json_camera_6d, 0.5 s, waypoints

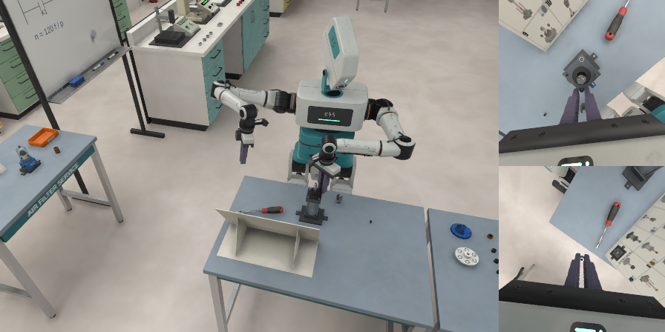R -31 -28 1695, -11 77 63, 21 63 -74, 9. L 335 105 1676, 3 75 66, -60 -51 61, 14. Base. Camera 1348, -3 -76 -65
{"right": {"position": [-0.031, -0.028, 1.695], "rotation": [0.973, -0.051, 0.227, 0.207, 0.635, -0.744], "gripper": 0.009}, "left": {"position": [0.335, 0.105, 1.676], "rotation": [-0.796, 0.413, -0.442, -0.604, -0.509, 0.613], "gripper": 0.014}, "base": [0.000, 0.000, 0.000]}

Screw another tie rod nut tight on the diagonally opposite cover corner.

{"right": {"position": [-0.030, -0.027, 1.695], "rotation": [0.972, -0.052, 0.231, 0.210, 0.637, -0.741], "gripper": 0.000}, "left": {"position": [0.330, 0.102, 1.679], "rotation": [-0.214, 0.645, -0.734, -0.977, -0.120, 0.179], "gripper": 0.000}, "base": [0.000, 0.000, 0.000]}
